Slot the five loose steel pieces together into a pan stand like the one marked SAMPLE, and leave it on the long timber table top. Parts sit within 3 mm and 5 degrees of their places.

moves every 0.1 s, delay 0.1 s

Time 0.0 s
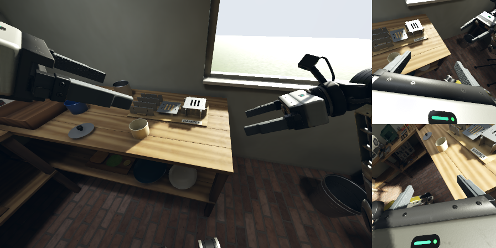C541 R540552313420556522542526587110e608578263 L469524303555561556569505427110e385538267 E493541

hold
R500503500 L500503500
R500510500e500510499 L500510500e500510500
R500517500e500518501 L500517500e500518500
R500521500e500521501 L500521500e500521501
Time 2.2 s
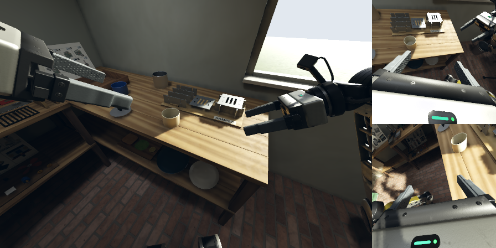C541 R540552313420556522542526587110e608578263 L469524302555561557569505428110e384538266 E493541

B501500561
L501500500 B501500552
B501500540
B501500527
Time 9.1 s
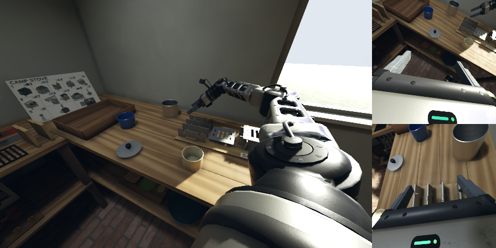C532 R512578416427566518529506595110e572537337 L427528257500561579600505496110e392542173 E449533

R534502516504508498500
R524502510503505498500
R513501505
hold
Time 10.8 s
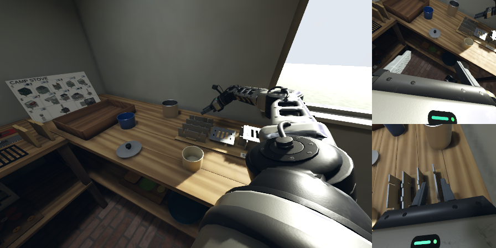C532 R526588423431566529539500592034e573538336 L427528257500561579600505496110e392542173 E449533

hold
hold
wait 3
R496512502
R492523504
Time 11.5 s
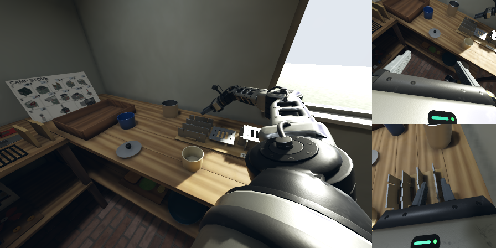C532 R525590423431566529539500592034e572539337 L427528257500561579600505496110e392542173 E449533

R491525505
R492521504
R494515503
R496509502
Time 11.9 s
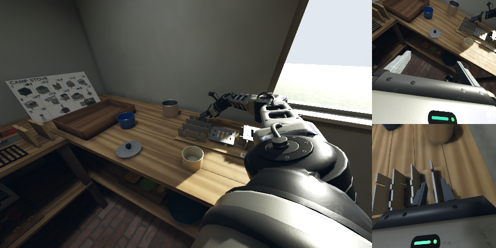C532 R522599425431566529539500592034e566543339 L427528257500561579600505496110e392542173 E449533

R498504501
hold
hold
R500500500500500500466
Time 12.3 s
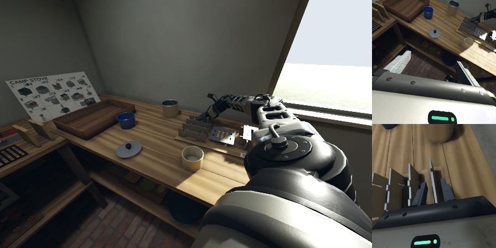C532 R521600425431566529539500592034e565544340 L427528257500561579600505496110e392542173 E449533

hold
hold
hold
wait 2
R500488500
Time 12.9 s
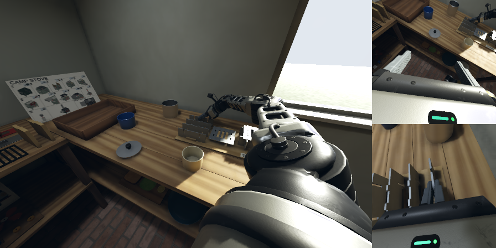C532 R521600425431566530540500592005e565544340 L427528257500561579600505496110e392542173 E449533

R499475499
R494461498
R488455495
R476460489
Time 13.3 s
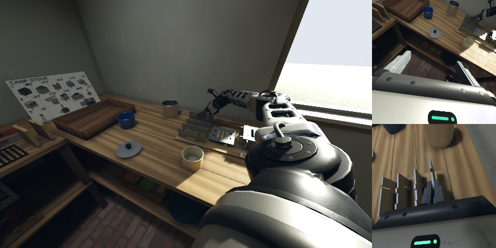C532 R519589424431567529539500592005e570538338 L427528257500561579600505496110e392542173 E449533

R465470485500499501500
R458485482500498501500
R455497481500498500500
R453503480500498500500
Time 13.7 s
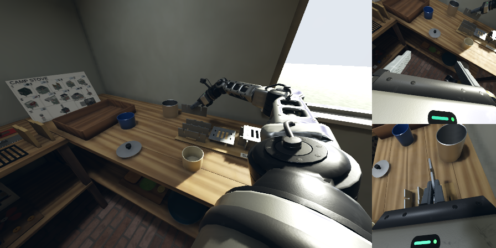C532 R504579417431567528538500593005e572537337 L427528257500561579600505496110e392542173 E449533

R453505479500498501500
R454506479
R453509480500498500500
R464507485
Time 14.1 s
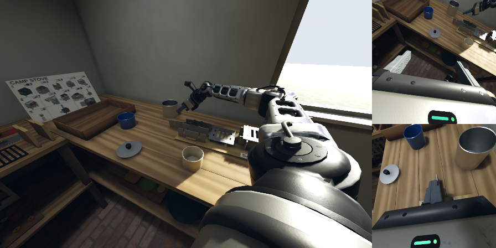C532 R483581408430566527536500593000e567539339 L427528257500561579600505496110e392542173 E449533

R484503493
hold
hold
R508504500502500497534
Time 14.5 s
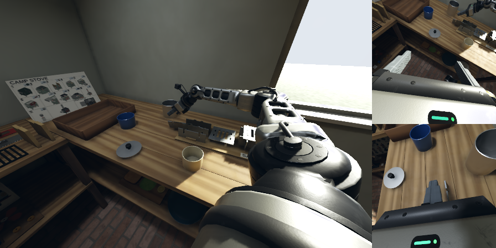C532 R476582405430566526535500594000e565539340 L427528257500561579600505496110e392542173 E449533

R517509500505501494500
R524512500507501492500
R527514500508501491500
R523512501507500493500
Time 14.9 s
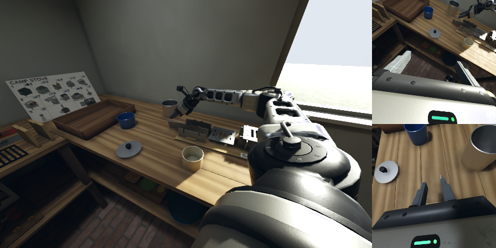C532 R484586405437570532535489593034e571538337 L427528257500561579600505496110e392542173 E449533

R516508501505500495500
R511506500503500496500
R506503500
R503501500
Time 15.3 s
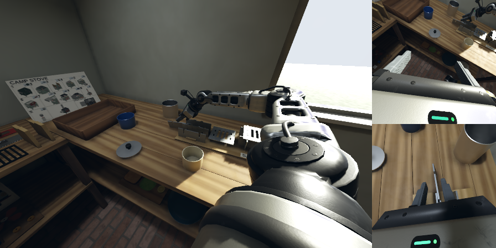C532 R491590406442572537534480592034e574537336 L427528257500561579600505496110e392542173 E449533

hold
R500500500
hold
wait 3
R497510504501500499500
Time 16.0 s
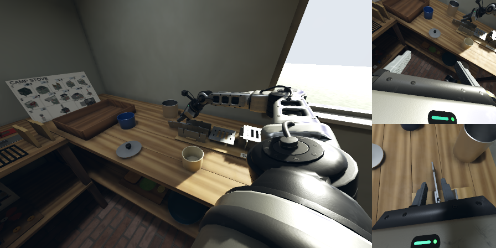C532 R491590406442572537534480592034e574537336 L427528257500561579600505496110e392542173 E449533

R494521508502500498500
R493524508502500498500
R494520507
R495514505501500500500
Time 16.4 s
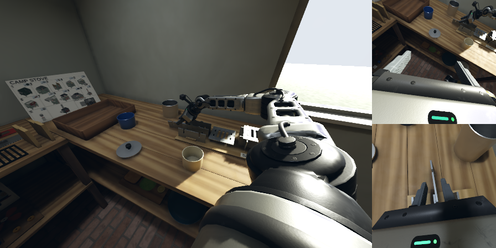C532 R489598409443573539534477591034e569540338 L427528257500561579600505496110e392542173 E449533

R497509503
R499504502
hold
hold
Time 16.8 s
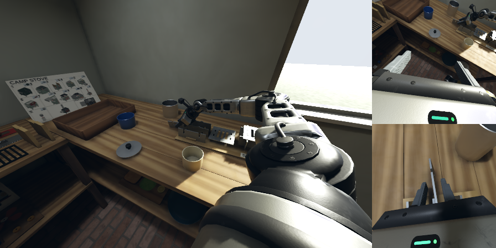C532 R487601410443572539534477591034e567541339 L427528257500561579600505496110e392542173 E449533

R500500500500500500466
hold
hold
hold
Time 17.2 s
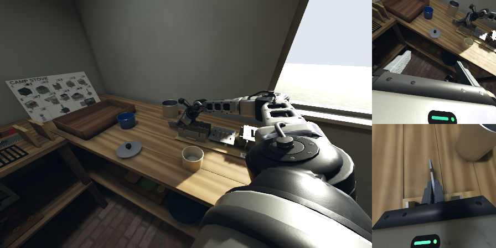C532 R487601410443572540534477591005e567541339 L427528257500561579600505496110e392542173 E449533

hold
hold
R500488500
R500474500
R498458500
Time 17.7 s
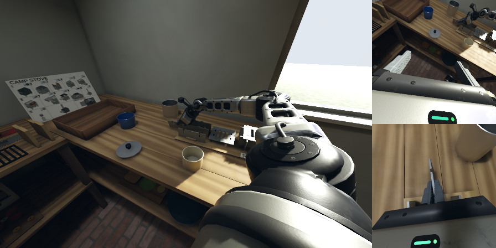C532 R487596410443573539534477591005e568540338 L427528257500561579600505496110e392542172 E449533

R495452497500500501500
R481460492497500503500
R466475486495499506500
R456493482494498507500
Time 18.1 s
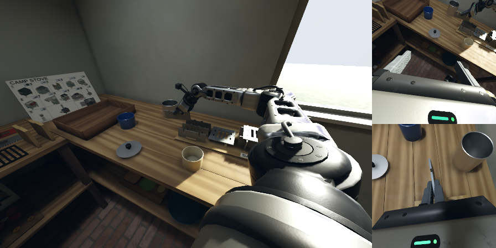C532 R479580406440572536534482592005e567538339 L427528257500561579600505496110e392542173 E449533

R453506481493498508500
R453513480493499508500
R456516481493499507500e476508508
R468523486495499505500
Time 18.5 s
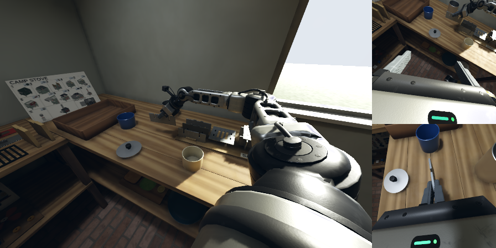C532 R459585398432568527533497594005e556543343 L427528257500561579600505496110e392542173 E449533

R482528492497499503500
R493528496
R498522499500500501500
R501515500
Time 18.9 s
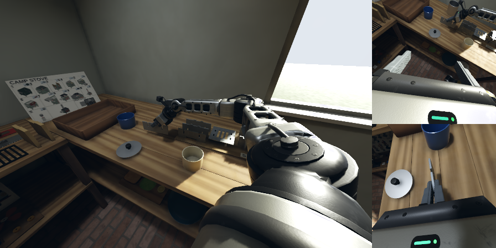C532 R454597396429566524532500595005e552547344 L427528257500561579600505496110e392542172 E449533

R501508500
R501503500
hold
hold
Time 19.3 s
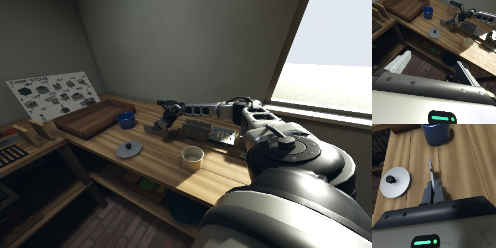C532 R454600396429566524533500595005e552548344 L427528257500561579600505496110e392542172 E449533

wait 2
R500503500
R500507500
R500508500
R500505500
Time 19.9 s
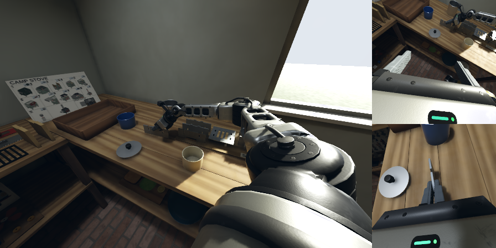C532 R454602396429566524533500595005e551549344 L427528257500561579600505496110e392542172 E449533

R500502499
hold
hold
R500502500500500500529
hold
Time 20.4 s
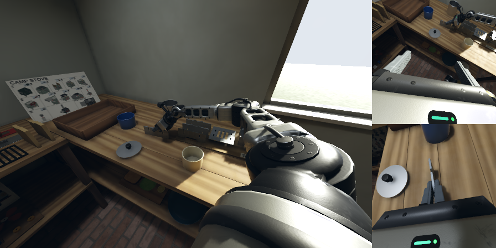C532 R454603396429566524533500595005e551549344 L427528257500561579600505496110e392542173 E449533

hold
hold
hold
hold
R501489499
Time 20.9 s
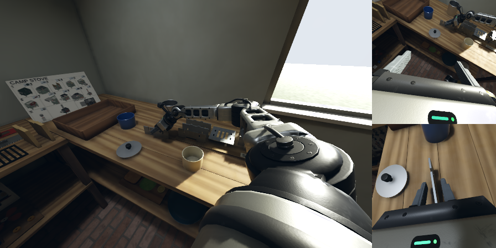C532 R454603396429566524533500595034e551549344 L427528257500561579600505496110e392542173 E449533

R505478498
R519475496500501500500
R533478494
R543485492500502500500
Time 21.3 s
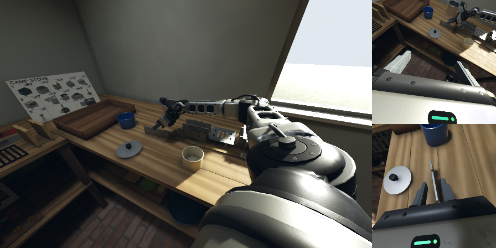C532 R462594394430566525534500594034e560544342 L427528257500561579600505496110e392542173 E449533

R547494489
R548498489499501500500
R548497490499502500500
R548497489
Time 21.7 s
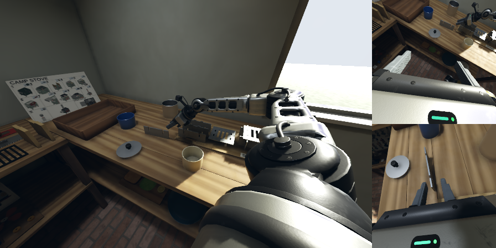C532 R483591390431566527537500593034e577535333 L427528257500561579600505496110e392542173 E449533

R548497489500501499500
R546497490500502499500e527484474
R542498491
R532498493
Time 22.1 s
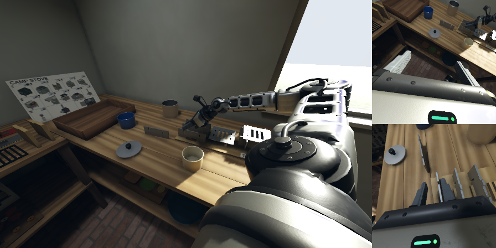C532 R503590385432567529539500592034e589527322 L427528257500561579600505496110e392542173 E449533

R522499495
R513500498500501500500
R508500499
R504500499
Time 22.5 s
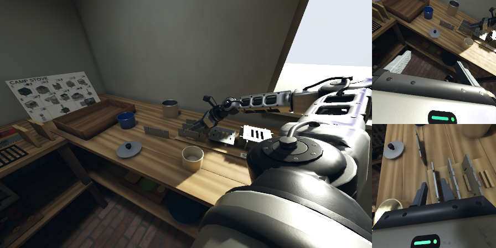C532 R511589384432567530540500592034e593526318 L427528257500561579600505496110e392542173 E449533

hold
hold
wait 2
R494510503
R488520505
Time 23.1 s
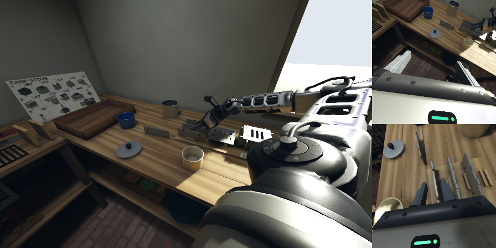C532 R511590384432567530540500592034e592526319 L427528257500561579600505496110e392542173 E449533

R487523506
R490519505
R493513503
R496508502
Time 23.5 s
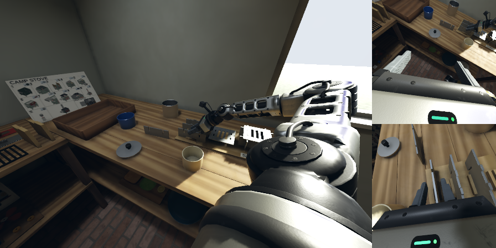C532 R505599386432567530540500592034e588530324 L427528257500561579600505496110e392542173 E449533

R498504501
hold
hold
R501500500500500500466
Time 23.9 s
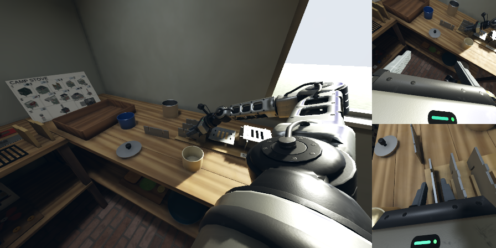C532 R504600386432567530540500592034e587530325 L427528257500561579600505496110e392542173 E449533

hold
hold
hold
hold
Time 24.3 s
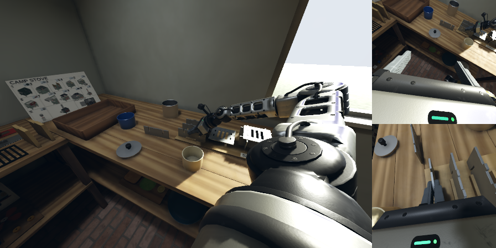C532 R505600386432567530540500592005e587530325 L427528257500561579600505496110e392542173 E449533

hold
R500489500
R497480502
R484479512500499500500
R470486521
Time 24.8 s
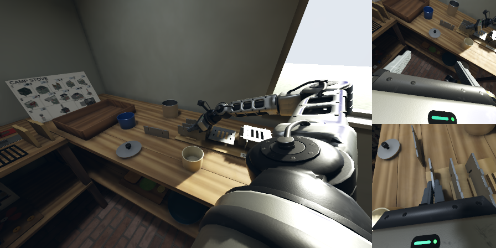C532 R502594389432567529539500592005e586530326 L427528257500561579600505496110e392542173 E449533

R462494526500498501500
R461498528500498501500
R461500528501498500500
R461500528501498500500
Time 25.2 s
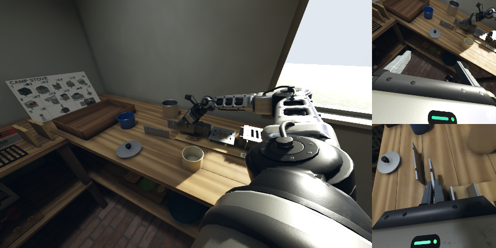C532 R485593400431567526536500593005e572538336 L427528257500561579600505497110e392542173 E449533

R460500528e456516521
R461500528500499501500e452513519
R463500527501498500500
R467502524501498500500
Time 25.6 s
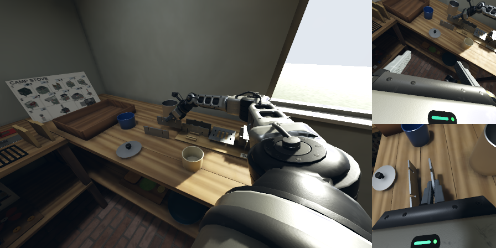C532 R467594413430567524533500594005e551545344 L427528257500561579600505497110e392542172 E449533

R478506515
R490510507
R498510503
R500507501
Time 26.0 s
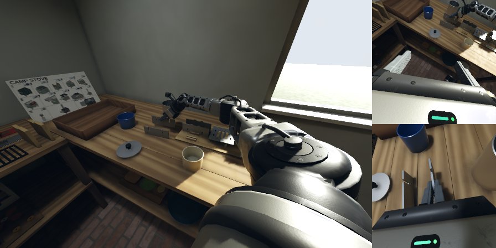C532 R461598417430567524532500595005e540548345 L427528257500561579600505497110e392542172 E449533

R500503500
hold
R501499500
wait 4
R500503500
